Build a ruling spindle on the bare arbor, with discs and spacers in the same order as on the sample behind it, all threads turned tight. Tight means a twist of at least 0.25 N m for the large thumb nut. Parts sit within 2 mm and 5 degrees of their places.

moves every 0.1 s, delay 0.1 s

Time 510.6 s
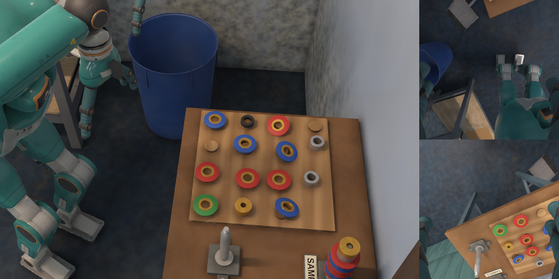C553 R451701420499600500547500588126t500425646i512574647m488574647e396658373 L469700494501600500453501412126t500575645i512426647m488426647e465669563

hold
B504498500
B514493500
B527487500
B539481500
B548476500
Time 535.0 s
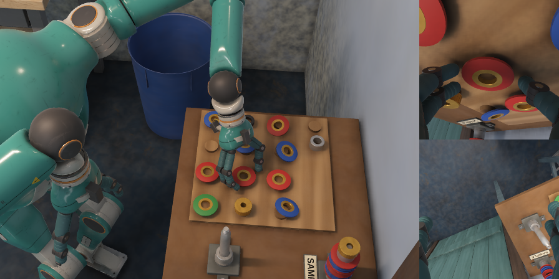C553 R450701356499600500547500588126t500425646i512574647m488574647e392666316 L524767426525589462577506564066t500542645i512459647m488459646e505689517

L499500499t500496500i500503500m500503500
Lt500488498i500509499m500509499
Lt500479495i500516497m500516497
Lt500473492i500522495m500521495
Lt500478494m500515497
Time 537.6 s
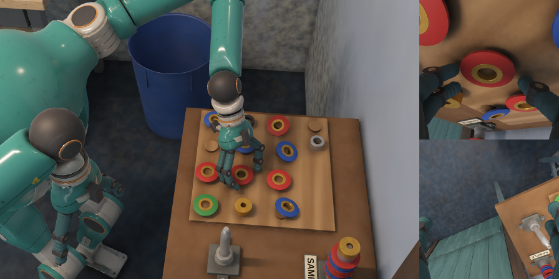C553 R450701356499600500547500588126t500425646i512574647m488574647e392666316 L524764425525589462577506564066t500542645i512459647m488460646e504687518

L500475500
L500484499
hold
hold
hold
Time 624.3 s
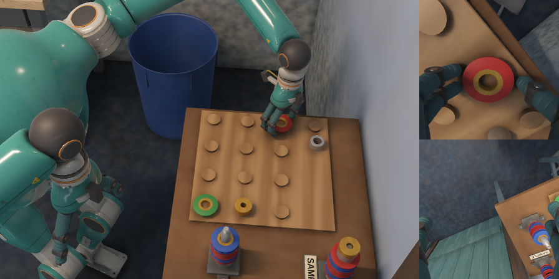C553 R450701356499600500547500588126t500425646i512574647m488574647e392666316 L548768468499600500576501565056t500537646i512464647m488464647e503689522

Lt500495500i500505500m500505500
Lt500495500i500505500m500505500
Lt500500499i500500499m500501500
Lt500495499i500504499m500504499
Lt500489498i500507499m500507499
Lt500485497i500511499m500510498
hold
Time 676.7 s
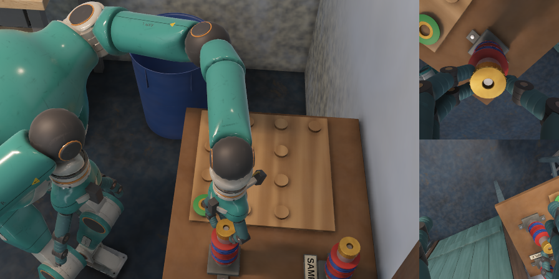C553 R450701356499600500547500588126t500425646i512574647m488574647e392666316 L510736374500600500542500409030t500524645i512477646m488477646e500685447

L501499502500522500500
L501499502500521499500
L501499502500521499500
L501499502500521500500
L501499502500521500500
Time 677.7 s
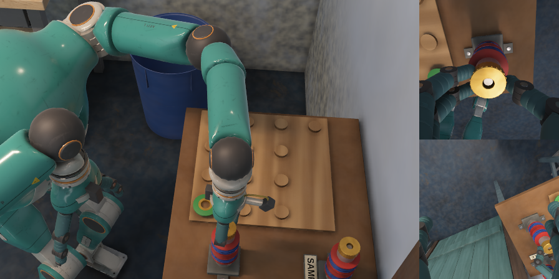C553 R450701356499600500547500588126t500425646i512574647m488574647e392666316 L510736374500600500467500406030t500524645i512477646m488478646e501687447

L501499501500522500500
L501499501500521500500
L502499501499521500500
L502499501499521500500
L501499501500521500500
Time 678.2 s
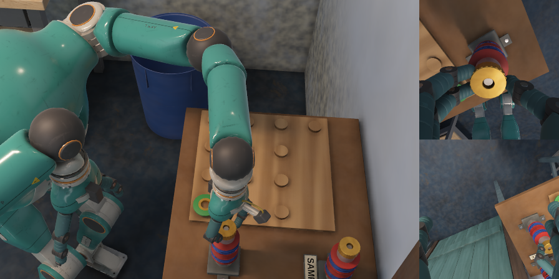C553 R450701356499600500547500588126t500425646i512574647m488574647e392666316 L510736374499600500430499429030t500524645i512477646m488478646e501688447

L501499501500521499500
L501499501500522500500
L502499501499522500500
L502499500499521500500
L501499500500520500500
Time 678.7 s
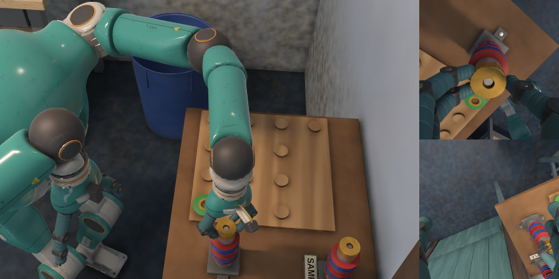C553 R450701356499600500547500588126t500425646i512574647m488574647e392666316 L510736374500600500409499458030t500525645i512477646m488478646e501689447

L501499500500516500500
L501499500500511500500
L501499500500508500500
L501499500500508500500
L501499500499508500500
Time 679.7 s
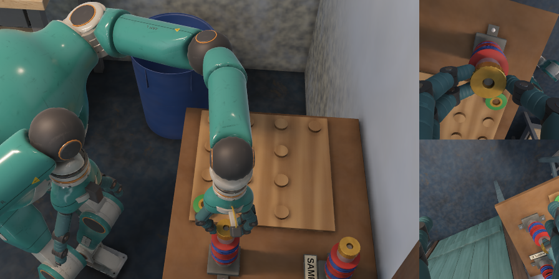C553 R450701356499600500547500588126t500425646i512574647m488574647e392666316 L510736374499600500400500493030t500524645i512477646m488478646e501690446

L501499500499508500500
L501499500500508500500
L501499500500508500500
L501499500500508500500
L501499500500508500500
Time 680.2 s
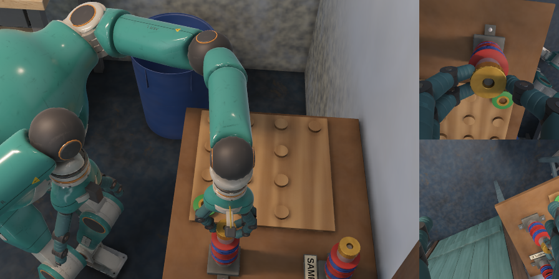C553 R450701356499600500547500588126t500425646i512574647m488574647e392666316 L510736374499600500400499506030t500525645i512477646m488478646e501690446

L500500500500498500500
hold
hold
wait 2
Lt500485495i500511497m500511497
L500499500t500499500i500501500m500501500
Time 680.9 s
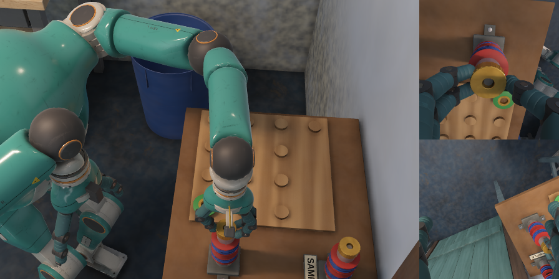C553 R450701356499600500547500588126t500425646i512574647m488574647e392666316 L510736374500600500400500505030t500525645i512477646m488478646e501690446

L500497500t500501500i500499500m500499500
L500495500t500502500i500498500m500498500
L500485500t500503500i500497500m500497500
L499475502t500506500i500493500m500492500
L493467509t500514500i500485500m500485500
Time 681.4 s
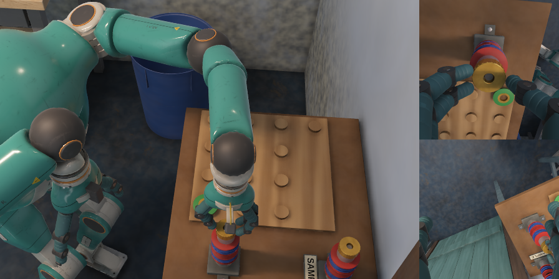C553 R450701356499600500547500588126t500425646i512574647m488574647e392666316 L510730374499600500400499506040t500530646i512472647m488473647e500687446

L488465518t500516500i500484500m500483500
L486471522
L487482520e504486519
L492492512e502491512
Le500496504
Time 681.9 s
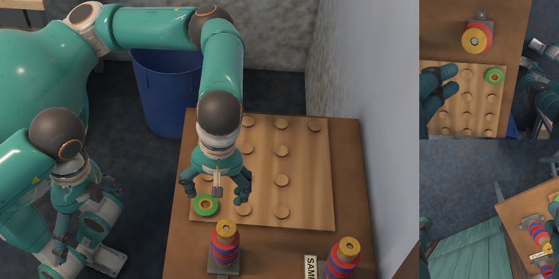C553 R450701356499600500547500588126t500425646i512574647m488574647e392666316 L504717384500600500400500506071t500545646i512457647m488457647e502679455

Li500499500
hold
hold
hold
hold
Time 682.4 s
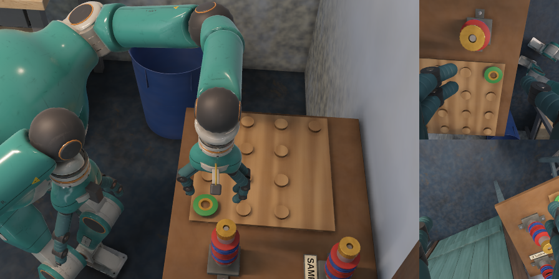C553 R450701356499600500547500588126t500425646i512574647m488574647e392666316 L504717384500600500400500506072t500545646i512456647m488456647e502679455

hold
hold
hold
hold
hold
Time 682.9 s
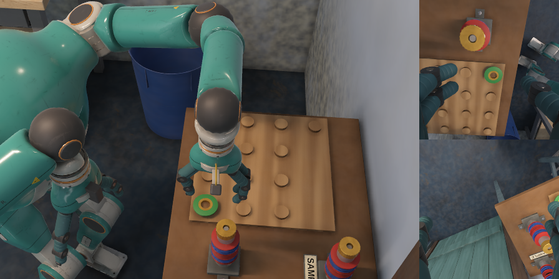C553 R450701356499600500547500588126t500425646i512574647m488574647e392666316 L504717384500600500400500506072t500545646i512456647m488456647e502679455

done
